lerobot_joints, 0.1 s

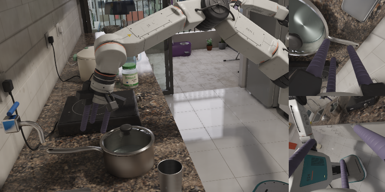R joints 107 61 101 118 131 67 -63, 443 -23 319, -12 89 -44, 99 16 5, 116. L joints 138 25 -69 66 64 -72 -68, 472 852 167, 25 22 -94, 11 96 25, 55. Torso joints 679. Camera -175 1346 595, 60 -70 -39, -78 -63 -7
{"right_j1.pos": 106.8, "right_j2.pos": 60.8, "right_j3.pos": 101.4, "right_j4.pos": 118.3, "right_j5.pos": 131.4, "right_j6.pos": 66.6, "right_j7.pos": -63.1, "right_grip.pos": 100, "left_j1.pos": 138.0, "left_j2.pos": 25.2, "left_j3.pos": -68.9, "left_j4.pos": 66.4, "left_j5.pos": 64.0, "left_j6.pos": -72.2, "left_j7.pos": -68.2, "left_grip.pos": 47, "t1.pos": 679.5}

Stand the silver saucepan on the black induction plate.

{"right_j1.pos": 106.7, "right_j2.pos": 60.9, "right_j3.pos": 101.4, "right_j4.pos": 118.4, "right_j5.pos": 131.4, "right_j6.pos": 66.6, "right_j7.pos": -63.2, "right_grip.pos": 100, "left_j1.pos": 137.2, "left_j2.pos": 26.3, "left_j3.pos": -68.2, "left_j4.pos": 66.1, "left_j5.pos": 64.2, "left_j6.pos": -69.3, "left_j7.pos": -74.9, "left_grip.pos": 47, "t1.pos": 679.7}
